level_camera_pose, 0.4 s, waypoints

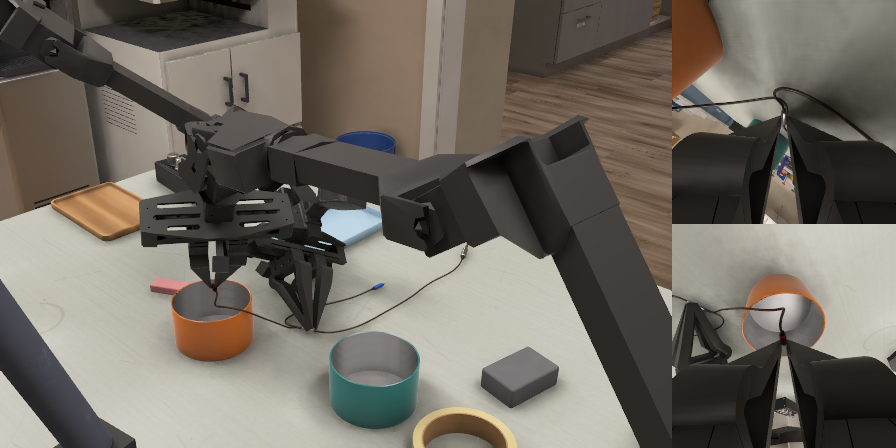R -135 422 703, -17 91 37, -96 -7 -27, 4. L -29 496 727, 23 59 -77, 64 50 58, 5. Camera 512, 0 45 89, 100 0 0
R466606426483591537404493473004 L493624432523559423564550558005

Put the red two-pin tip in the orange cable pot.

R463607428483591537404493473002 L493624432523559423564550558003
